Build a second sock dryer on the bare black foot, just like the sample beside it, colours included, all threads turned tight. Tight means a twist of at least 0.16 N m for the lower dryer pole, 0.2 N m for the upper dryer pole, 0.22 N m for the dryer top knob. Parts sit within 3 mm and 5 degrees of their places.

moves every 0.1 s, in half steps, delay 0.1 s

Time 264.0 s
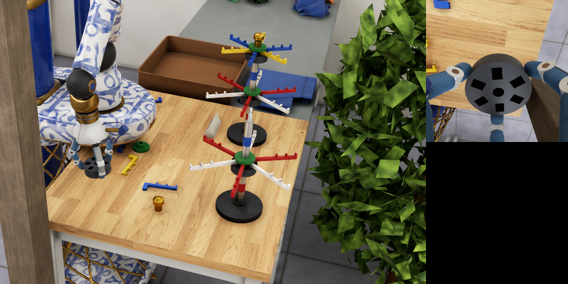C533 R440740585513599502446509417069t500459647i538522648m463521648e444622642

R601432499503460495500
R600432501503460497500
R600432501501460496500
R601434499500462498500
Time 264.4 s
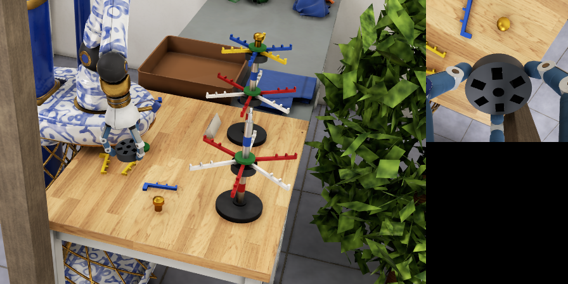C533 R462725585515599508474512404069t500459647i538522648m463522648e444620649

R603436499500462500500
R605436500498464501500
R604436502497466503500e543514502
R602438501495468505500
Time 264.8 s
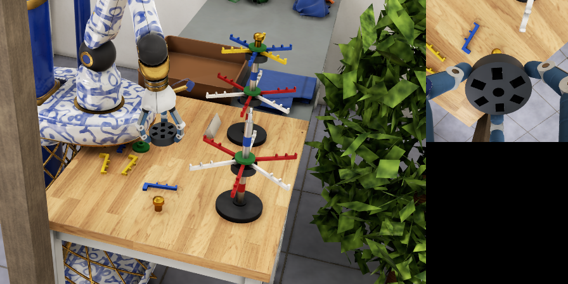C533 R484710586511599511502511401069t500459647i538522648m463522648e449621651

R605440500493468504500
R607440500493470504500
R607444500493472504500
R607448500491474504500
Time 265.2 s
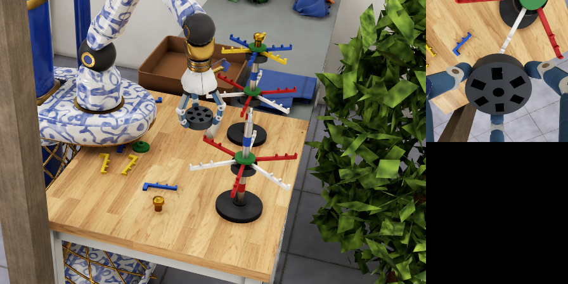C533 R507696586504600508526507404069t500459647i538522648m463522648e460626649

R602454501489476504500
R586472501489482504500
R564492500491488502500
R533500497
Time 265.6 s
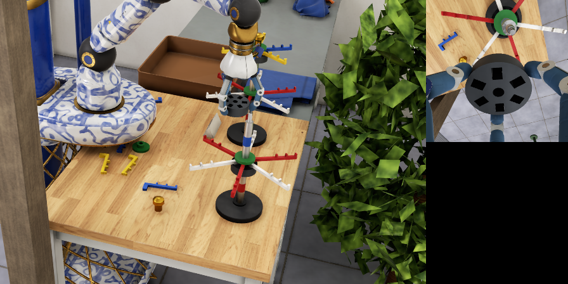C533 R528687587499600501542501409069t500459647i538522648m463522648e473636645

hold
hold
hold
R513502524499498498500
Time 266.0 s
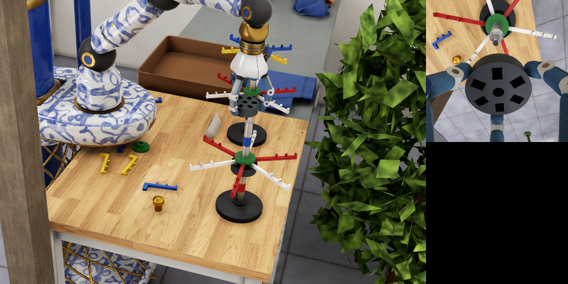C533 R532687587499600499544500410069t500459647i538522648m463522648e476638644

R526504547
R526502549
R519504535
R510504517500500498500
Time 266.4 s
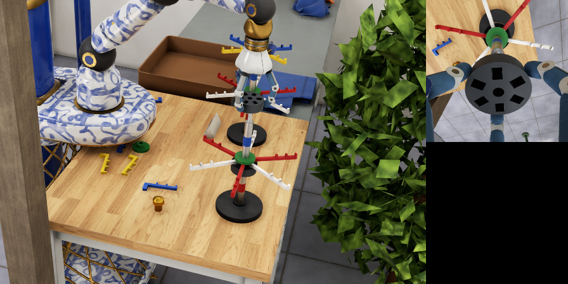C533 R537688594500600498545499411069t500459647i538522648m463522648e476636648

R503504505
R500508500
R500514500
R500520500
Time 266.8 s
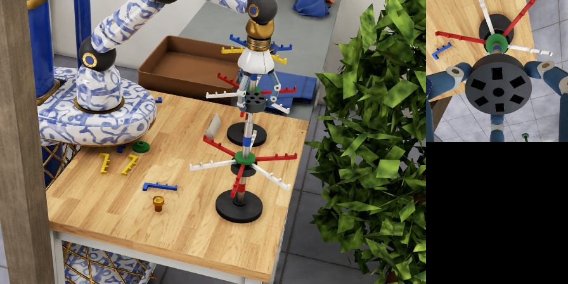C533 R538689596501600499545498411069t500459647i538522648m463522648e476636650

R500524500
R498522501
R498518500
R498518500
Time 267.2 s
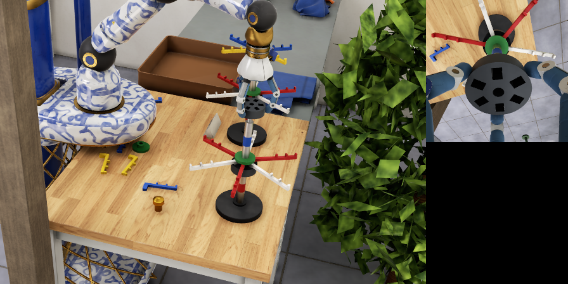C533 R538694597501600499545498411069t500459647i538522648m463522648e476636651

R500522500
R500522500
R500520500
R498514500
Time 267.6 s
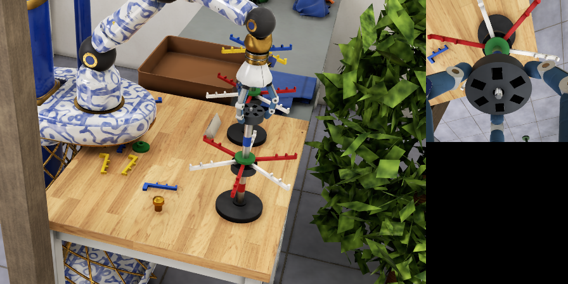C533 R538699597501600499545498411069t500459647i538522648m463522648e476636651

R500510500
hold
hold
hold
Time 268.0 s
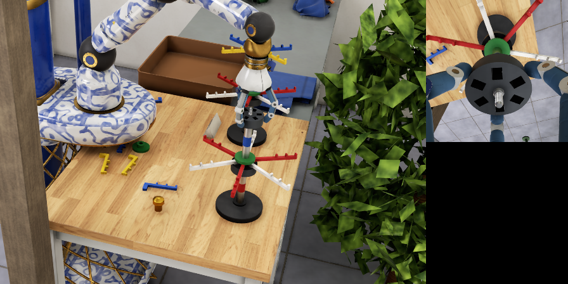C533 R538701597501600499545498411069t500459646i538522648m463522648e476636651

Rt500489500i510506500m490506500
Rt500484500
Rt500484500i510506500m490506500
Rt500487499i509505499m491505499
R498500500t500496500i504502499m496502499
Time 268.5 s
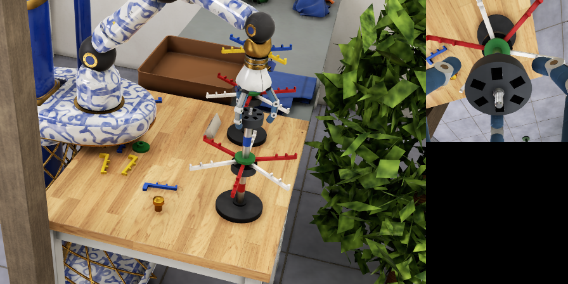C533 R538701597501600499545498411093t500444647i547527648m454527648e476636651

Rt500501500i501500499m499501499
R500500500
hold
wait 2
R500486500t500506500i495498500m505497500
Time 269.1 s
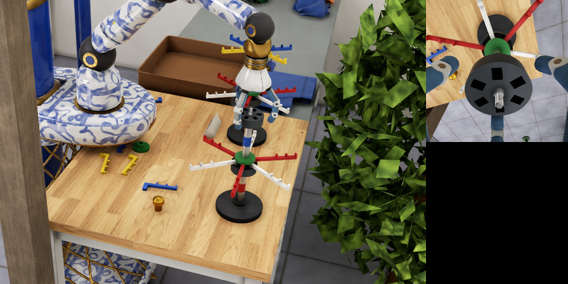C533 R538701597501600499545498411096t500443646i549528647m452528647e476636651

R500468500t500511500i491495500m509494500
R500446500t500511500i490494500m510494499
R500426500t500510497i490494496m510494495
R500406498t500510492i490494491m510494490
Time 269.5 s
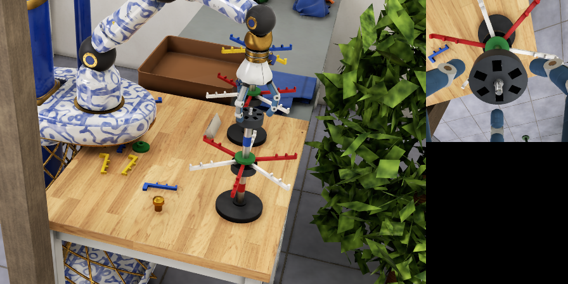C533 R538695597501600498545498411080t500452646i542524647m459524646e476635651

R500400498t500511489i490494488m511493487
R500436500t500512489i490494489m510494490
Rt500510493i490494494m509495495
R500498500i496498497m503498498
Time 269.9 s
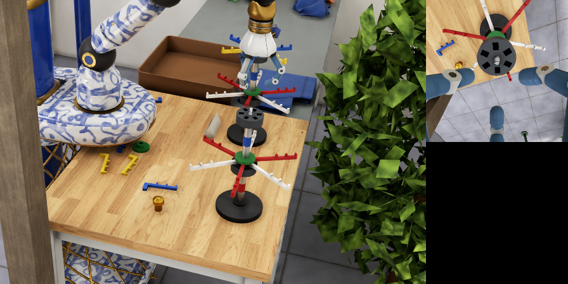C533 R538677597501600498545498411050t500466636i529517635m472516634e476638646

Ri497498499m504498500
Rt500503500i497499500
Rt500496503i496498499m503498499
Rt500500501i491495496m508495496
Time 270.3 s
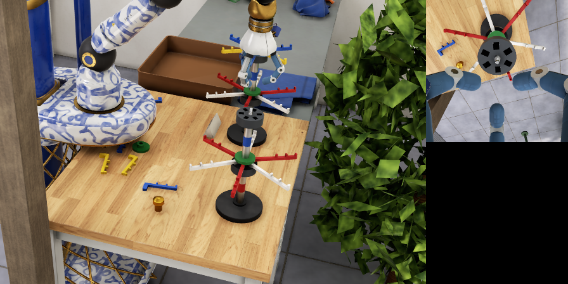C533 R538676597501600499545498411038t500472633i524514633m477513633e477638646

Rt500502499i499499500m501500500 B499500500
Rm499501501 B494500500
B483500500
Ri502501501 B470500500
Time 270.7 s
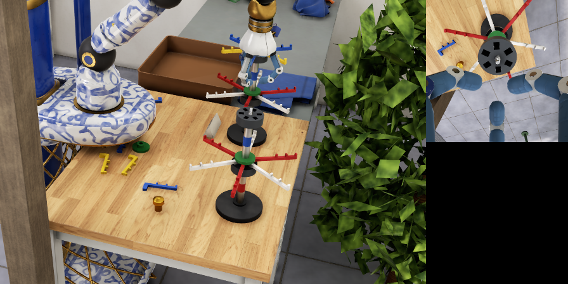C533 R537677597501600499545499411031t500474633i519511632m480511632e476638646

B459499500
B450499500
B443499500
B438500500
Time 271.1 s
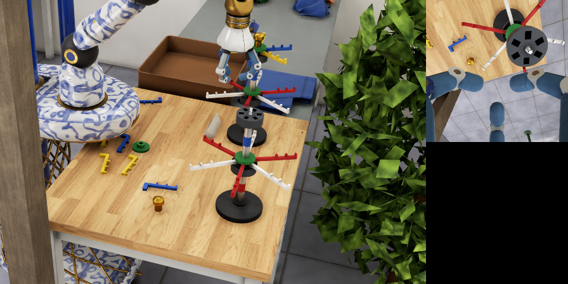C533 R521677601500600499545499411033t500475632i521512633m479512632e459638650

B436500500
B437499500
B440499500
B446499500
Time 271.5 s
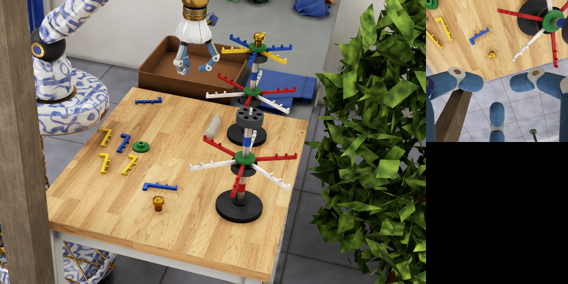C533 R494676608501600498545498411033t500475632i521512633m479512632e433638657

B454500500
B463500500
B475500500
B487500500
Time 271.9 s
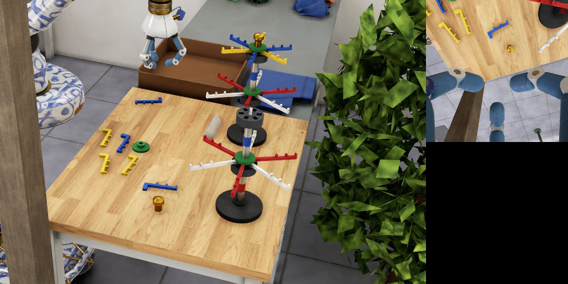C533 R473676613501600498545498411033t500475632i521512633m479512632e413638663

hold
hold
hold
hold
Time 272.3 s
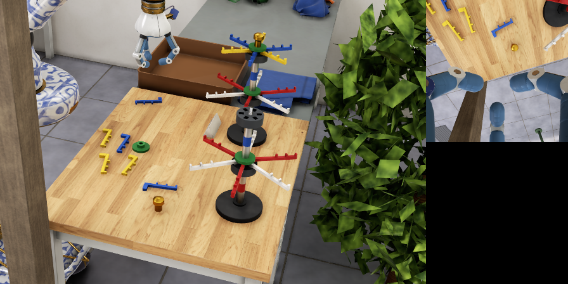C533 R471676614501600499545498411033t500475632i521512633m479512632e409638664

R504532499504506501500
R511568498506510499500
R515594499506514499500
R514606501506518499500
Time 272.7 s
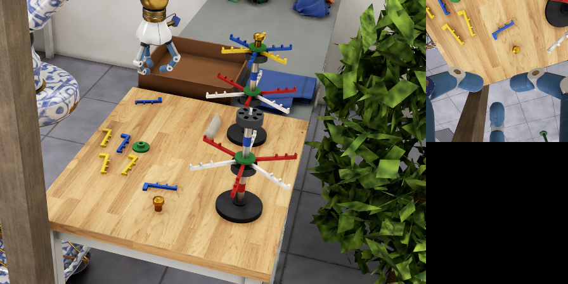C533 R472684614501600501542501409033t500475632i521512633m479512632e410638664

R516612500506520499500
R517612498506520499500
R515612499504522501500
R513612499500522500500
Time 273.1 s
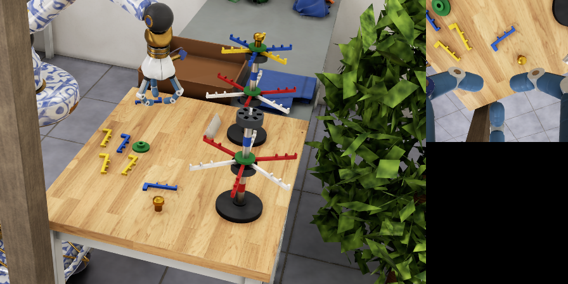C533 R476708614501600506528506404033t500475632i521512633m479512632e414642664

R515612499498522500500
R515612499498524501500
R515612499496524501500
R513612499494524501500
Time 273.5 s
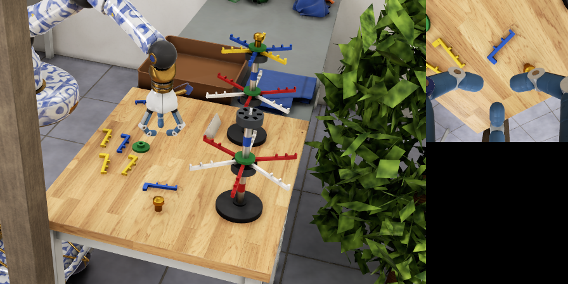C533 R479733614501600506511506401033t500475632i521512633m479512632e421650663

R512612501494524501500
R513608499492522500500e535556508
R508590500492516500500e529548509
R504564501494508499500e520534503
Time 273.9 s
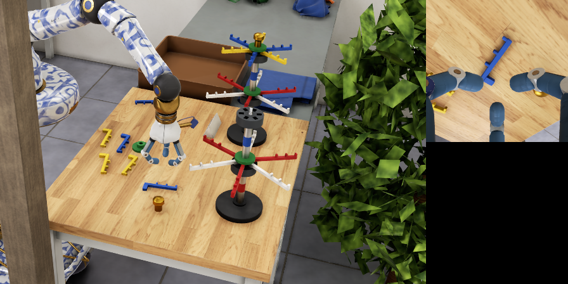C533 R482758613500600502493502400033t500475632i521512633m479512632e428661663

R502534500498504500500
hold
hold
R500498500
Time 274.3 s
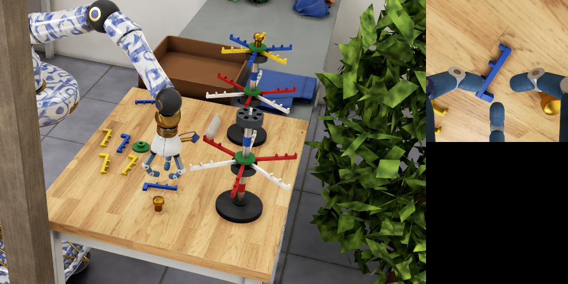C533 R483767613500600500488500401033t500475632i521512633m479512632e431667664

R500504500
R498522500
R498540500499502498500
R509542496
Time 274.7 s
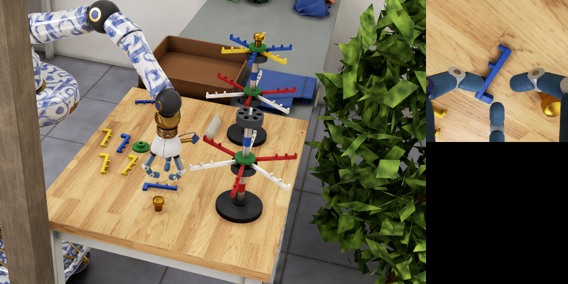C533 R483769613500600500489500401033t500475632i521512633m479512632e431667663

R520534494500500500500
R520528492
R516524493
R509518496
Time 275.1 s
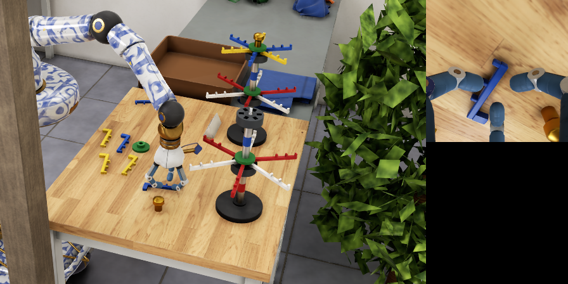C533 R486777612500600500488500401033t500475632i521512633m479512632e433675661

R504514499
R502510500
R500506500
hold
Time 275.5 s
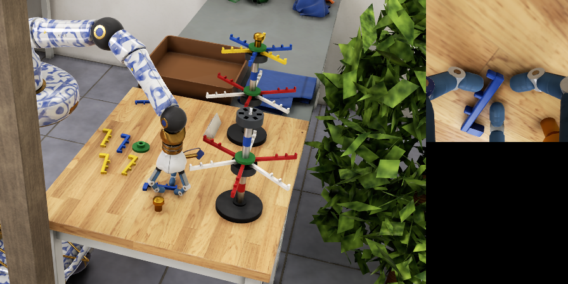C533 R487781612500600500488500401033t500475632i521512633m479512632e434679660

hold
Rt500503500i498499500m502499500
Rt500505500i496498500m504498500
Rt500505500
Rt500504500i496498500m504497500
